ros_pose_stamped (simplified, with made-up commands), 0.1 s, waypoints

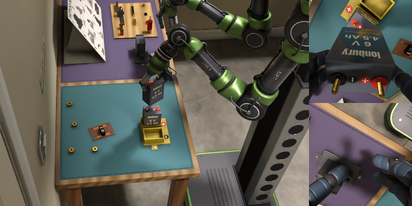R 346 -409 170, 0 1 -100, -57 82 0, 30, tips 0 -24 146, 12 23 147, -12 23 146. L 465 7 246, 7 -14 -99, 85 52 -1, 64, tips 0 39 145, 12 -42 146, -12 -41 146. Base. Camera 677 1079 1365, -14 -65 -75, -99 14 6
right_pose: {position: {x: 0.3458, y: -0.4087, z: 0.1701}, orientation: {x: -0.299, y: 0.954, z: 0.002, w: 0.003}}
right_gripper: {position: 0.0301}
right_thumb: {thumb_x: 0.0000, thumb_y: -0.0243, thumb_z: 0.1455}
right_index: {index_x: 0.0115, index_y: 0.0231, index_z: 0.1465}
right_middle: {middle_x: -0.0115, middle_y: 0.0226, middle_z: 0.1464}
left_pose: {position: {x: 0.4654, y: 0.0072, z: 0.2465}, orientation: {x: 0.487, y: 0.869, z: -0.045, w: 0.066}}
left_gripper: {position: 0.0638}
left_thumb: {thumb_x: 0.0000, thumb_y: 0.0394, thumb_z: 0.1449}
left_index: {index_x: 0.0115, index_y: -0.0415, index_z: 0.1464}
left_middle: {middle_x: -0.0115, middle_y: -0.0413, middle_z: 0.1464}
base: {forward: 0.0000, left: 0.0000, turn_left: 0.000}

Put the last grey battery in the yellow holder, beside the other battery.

right_pose: {position: {x: 0.3451, y: -0.4097, z: 0.1696}, orientation: {x: -0.298, y: 0.954, z: 0.001, w: 0.004}}
right_gripper: {position: 0.0304}
right_thumb: {thumb_x: 0.0000, thumb_y: -0.0245, thumb_z: 0.1456}
right_index: {index_x: 0.0115, index_y: 0.0233, index_z: 0.1470}
right_middle: {middle_x: -0.0115, middle_y: 0.0230, middle_z: 0.1467}
left_pose: {position: {x: 0.4620, y: 0.0792, z: 0.1915}, orientation: {x: 0.637, y: 0.765, z: -0.063, w: 0.069}}
left_gripper: {position: 0.0488}
left_thumb: {thumb_x: 0.0000, thumb_y: 0.0135, thumb_z: 0.1389}
left_index: {index_x: 0.0115, index_y: -0.0178, index_z: 0.1424}
left_middle: {middle_x: -0.0115, middle_y: -0.0176, middle_z: 0.1425}
base: {forward: 0.0005, left: 0.0003, turn_left: 0.000}
